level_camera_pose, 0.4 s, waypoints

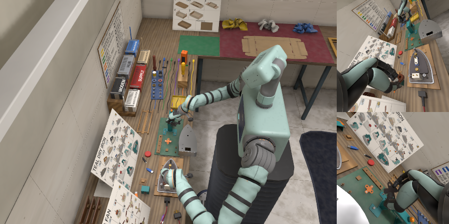R 13 1336 1119, 1 100 3, -100 1 5, 9, tips 15 24 90, 14 56 91, 5 37 56. L -25 1284 715, 0 100 0, 55 0 -83, 10, tips 12 -27 105, 19 -50 105, 6 -50 106. Base. Camera 1487, -1 74 67, 100 1 0
R503834530501600503400501505009t500500500i500500500m500500500 L494821429500600500555500417010t500500500i500500500m500500500 B500500500

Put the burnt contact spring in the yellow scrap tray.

R506834549501600503400501505006t500502499i500497499m500499501 L494821429500600500555500417000t501481493i499509497m499511495
